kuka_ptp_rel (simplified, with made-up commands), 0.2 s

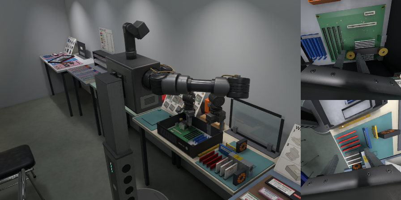R joints 96 59 -116 130 -72 -11 -105, 372 -366 232, 0 0 -100, 99 -11 0, 80. L joints 70 -3 -103 70 -72 -15 -35, 473 -7 85, 0 0 -100, 32 95 0, 33. Torso joints 879. Base. Camera -601 -1277 1054, 46 78 -42, 84 -53 -7

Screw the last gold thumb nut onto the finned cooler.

R: PTP_REL {A1 -0.03, A2 -0.11, A3 0.00, A4 -0.01, A5 -0.01, A6 -0.02, A7 0.09}
L: PTP_REL {A1 -0.27, A2 0.33, A3 0.46, A4 -0.01, A5 0.10, A6 -0.24, A7 23.31}
